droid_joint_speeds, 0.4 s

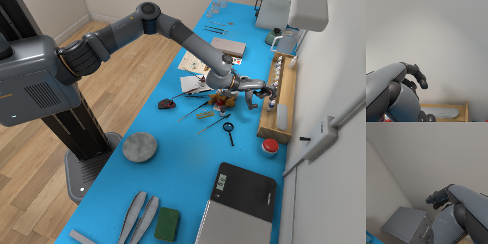R joints -7 90 24 129 -105 45 -79, 511 -191 280, 43 74 -52, 85 -53 -5, 96, tips 17 -13 122, 29 106 123, 6 107 125, -18 107 121. L joints 106 130 -126 88 -162 29 -62, 414 810 154, 57 37 -73, -11 -85 -52, 29, tips 17 -15 108, 27 -77 109, 6 -44 75, -13 -40 67. Torso joints 522. Camera 777 290 774, -54 24 -81, 41 91 0

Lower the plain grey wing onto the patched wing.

[0.00, 0.00, 0.00, 0.00, 0.00, 0.00, 0.00, 0.00, 0.000, 0.000, 0.000, 0.000, 0.000, 0.000, 0.000, 0.000, 0.000, 0.000, 0.000, 0.000, -0.08, 0.16, 0.17, 0.41, 0.03, 0.39, 0.42, 0.70, 0.000, 0.000, 0.000, 0.000, 0.000, 0.000, 0.000, 0.000, 0.000, 0.000, 0.000, 0.000, -0.001]
